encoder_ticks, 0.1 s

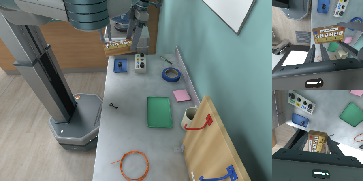R joints 90 26 -92 98 -78 99 50, 544 -121 249, -27 -11 -96, 37 -93 0, 80. L joints 124 -6 -116 110 -74 41 -141, 443 -183 307, 10 -24 -97, 93 37 0, 22. Torso joints 853. Camera 632 -809 649, -6 68 -73, 100 8 -1
3068,2346,997,3158,1159,3169,2621,80,3462,1976,725,3302,1207,2520,442,22,853

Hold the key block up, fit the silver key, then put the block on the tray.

3068,2345,997,3156,1162,3172,2620,69,3462,1975,724,3302,1205,2519,444,22,853
